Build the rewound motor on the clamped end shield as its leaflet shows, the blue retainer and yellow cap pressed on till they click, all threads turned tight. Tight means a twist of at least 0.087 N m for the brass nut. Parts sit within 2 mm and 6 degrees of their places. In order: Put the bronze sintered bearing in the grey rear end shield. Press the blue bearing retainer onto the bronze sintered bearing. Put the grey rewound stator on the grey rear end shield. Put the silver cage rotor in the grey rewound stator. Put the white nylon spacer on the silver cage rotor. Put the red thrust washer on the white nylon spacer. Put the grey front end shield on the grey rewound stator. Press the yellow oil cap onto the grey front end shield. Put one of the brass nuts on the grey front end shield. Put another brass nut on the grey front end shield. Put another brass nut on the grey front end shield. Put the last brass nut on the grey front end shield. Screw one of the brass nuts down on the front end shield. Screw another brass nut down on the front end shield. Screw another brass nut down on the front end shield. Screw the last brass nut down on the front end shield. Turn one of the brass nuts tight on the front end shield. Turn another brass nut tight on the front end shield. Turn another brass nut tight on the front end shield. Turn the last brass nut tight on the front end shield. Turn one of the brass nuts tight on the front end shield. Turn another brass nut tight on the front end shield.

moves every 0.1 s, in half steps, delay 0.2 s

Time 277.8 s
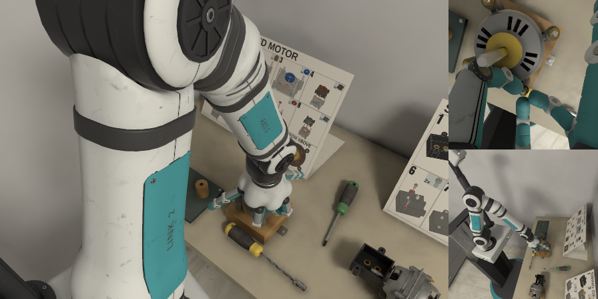C547 R511676371499597523533522408012t500486633i607465634m509511633r492511633l392465634e485529309

R500500497504410479500t500501500i502500499m499499500r501499500
R500500497501436486500t500504500i501500499m497496500r503496500
R500498497501474494500t500505500m496495499
Rt500505500m496495499r504495499
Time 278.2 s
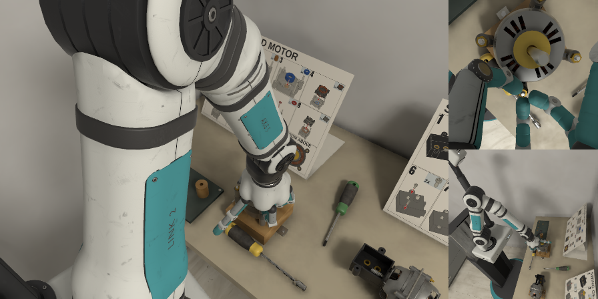C547 R511676371499597523581514444012t500486633i613463629m509511633r492511633l388463630e486529309

Rt500501499m498498498r502498498
Rt500504496i501500499m497497496r504496495l500501500
Rl501501501
Ri500500499m497498497r503496496
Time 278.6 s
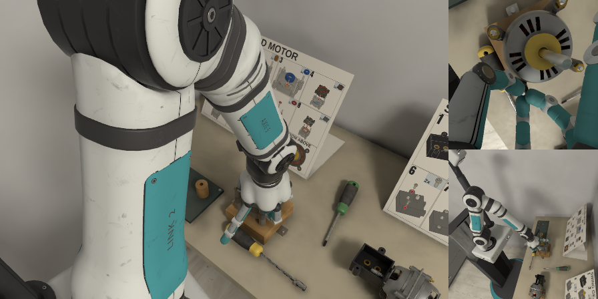C547 R512676371499597523588512454006t500489633i610464632m507508634r493509635l388463630e486529309

Ri500499500m497497497r504496496l501500500
Rt500504497i500499500r504495496
Rt500505496i500500499r504495495l501500500
Ri499501500m496496496r505494495
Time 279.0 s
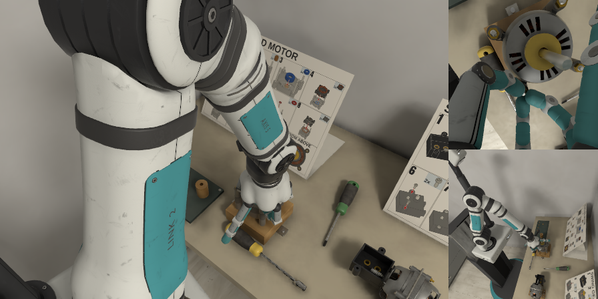C547 R512676371499597523588512453006t500489632i607465634m507508633r493509634l392465634e486529309

Rt500506495i498501501l498499498
Rt500507495i495502504m495495496r505493494l497499498
hold
Rt500508494i495501503m495495495r506493493l498499498
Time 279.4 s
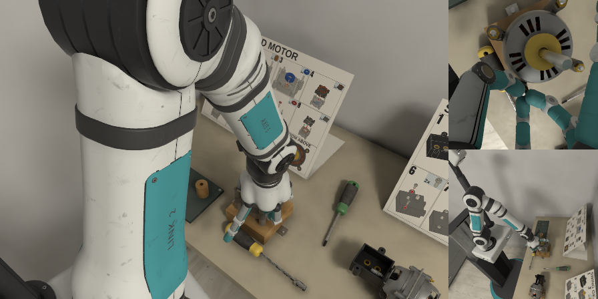C547 R512676371499597523588512453006t500489632i606465634m507508633r493509634l397466638e486529309

Ri496501503m494494494
Rt500509493i496501502r506492492l501501501
Ri497501502r507491492l504502503
Rt500510492i497501502m494493493
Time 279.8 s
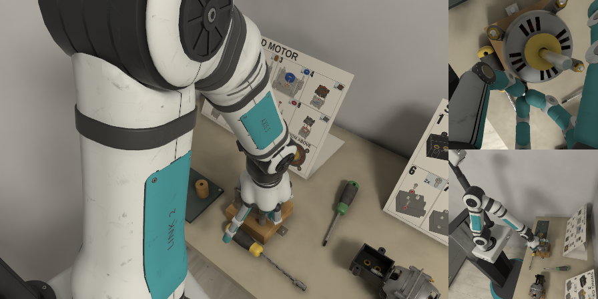C547 R512676371499597523588512453006t500489633i600467639m507508633r493509634l395466636e486529309

hold
Rt500511491i497501502m493492492r507490491l503501502
Rr508490490l504501502
Rt500512490i497501502l504501502
Ri497501502m492491491r508489489l504501502
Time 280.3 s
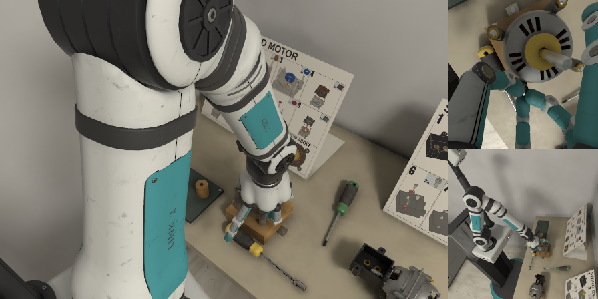C547 R512676371499597523588512453006t500489633i596469642m507508633r493509634l400468639e486529309

Rt500513489i497501501l505502503
Ri498501501m491490490r509488488l506502503
Rt500513488i498501501
hold
Ri498501501l502500501
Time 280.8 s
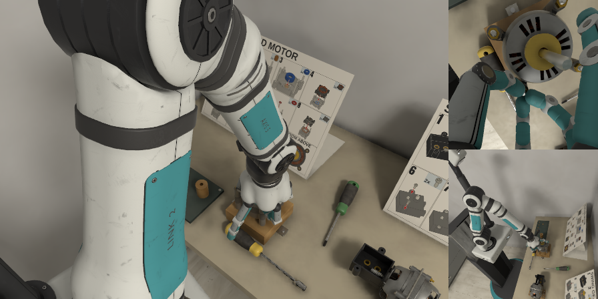C547 R511676371499597523588512453006t500489633i592470644m507508633r493509634l408470644e486529309

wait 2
R499500498499526506500
R499500498499552511500
R499500498499562514500t500515486i499500500m490489488r509486486l501501500
R500500500500562516500t500517484m488488487r510484485
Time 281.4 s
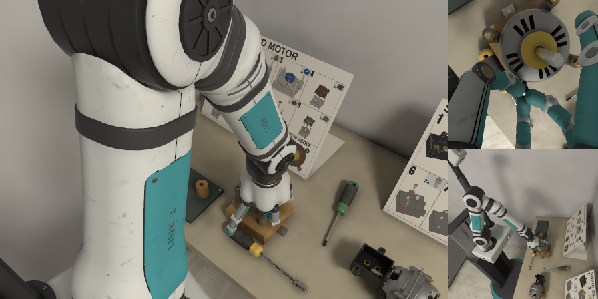C547 R512676371499597522580514442006t500489633i590471645m507508633r493510634l410471645e486529309

R500500500500562516500t500518483m487488486r509483484
R500500500500558513500t500518482m486488485l499500500
R500500500501536507500r508482484
R500500500500512503500r510483484
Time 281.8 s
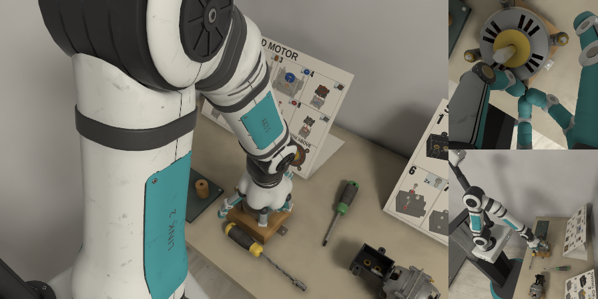C547 R512676371498597522543521412006t500489633i589471645m508507633r495511634l411471645e486529309

hold
hold
R500498497
hold
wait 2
